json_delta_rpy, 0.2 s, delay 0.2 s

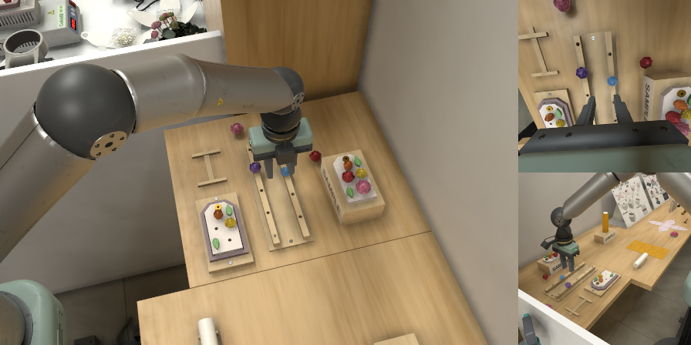R 256 -552 875, 0 1 -100, -2 -100 -1, 33. Camera -297 -404 1684, 56 -11 -82, -23 -97 -4

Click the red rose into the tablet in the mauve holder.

{"arm": {"position": {"x": 19.5, "y": -32.6, "z": -4.7}, "rotation": {"roll": -0.2, "pitch": 0.3, "yaw": -3.4}}}
